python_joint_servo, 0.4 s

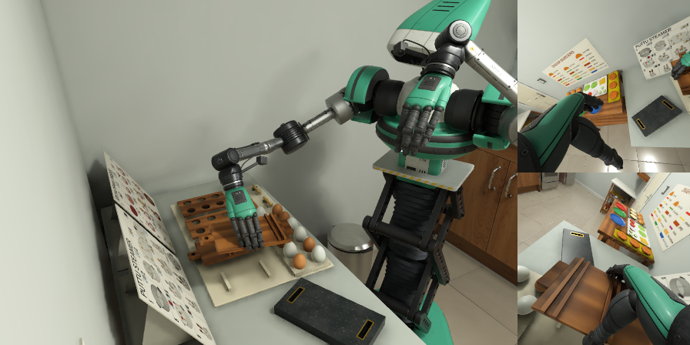R joints 59 33 -34 58 78 -84 -49, 590 -244 184, -13 2 -99, 50 86 -4, 96, tips 16 -20 119, 21 114 120, 4 114 122, -12 115 117, -28 104 102. L joints 97 37 -51 107 69 -113 56, 457 124 511, 0 0 -100, -100 0 0, 96, tips 15 12 123, 21 -106 124, 4 -106 125, -13 -107 122, -28 -104 102. Torso joints 329. Base. Camera 1245 402 829, -66 -61 -44, -66 75 -4
right.servo_j([1.024, 0.567, -0.597, 1.014, 1.355, -1.465, -0.858])
right.gripper.move(0.096)
right.move_thumb(0.016, -0.020, 0.119)
right.move_index(0.021, 0.114, 0.120)
right.move_middle(0.004, 0.114, 0.122)
right.move_ring(-0.012, 0.115, 0.117)
right.move_little(-0.028, 0.104, 0.102)
left.servo_j([1.691, 0.653, -0.892, 1.865, 1.204, -1.965, 0.984])
left.gripper.move(0.096)
left.move_thumb(0.015, 0.012, 0.123)
left.move_index(0.021, -0.106, 0.124)
left.move_middle(0.004, -0.106, 0.125)
left.move_ring(-0.013, -0.107, 0.122)
left.move_little(-0.028, -0.104, 0.102)
torso.move(0.329)
base.move(0.000, 0.000, 0.000)

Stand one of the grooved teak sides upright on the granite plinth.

right.servo_j([0.944, 0.632, -0.696, 1.413, 1.064, -1.337, -0.484])
right.move_thumb(0.014, 0.005, 0.125)
right.move_index(0.021, 0.097, 0.125)
right.move_middle(0.004, 0.103, 0.123)
right.move_ring(-0.012, 0.109, 0.119)
right.move_little(-0.029, 0.104, 0.102)
left.servo_j([1.692, 0.654, -0.892, 1.866, 1.205, -1.966, 0.984])
